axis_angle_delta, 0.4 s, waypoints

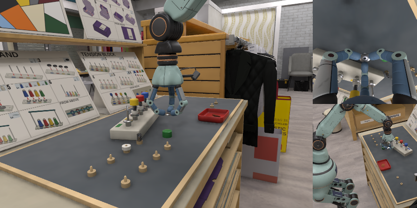R 503 -55 53, 0 0 -100, -23 97 0, 21, tips 0 -20 132, 16 9 132, -16 8 133. Base. Camera 228 502 221, 48 -85 -21, -87 -49 -4

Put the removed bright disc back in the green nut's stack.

position: 7.0 9.7 7.2; rotation: 0.01 0.01 -1.00 27.3; gripper: 0.6; thumb: 0.0 0.3 -0.2; index: -0.4 -0.1 -0.2; middle: 0.4 -0.2 -0.3
base: 0.0 0.0 0.0
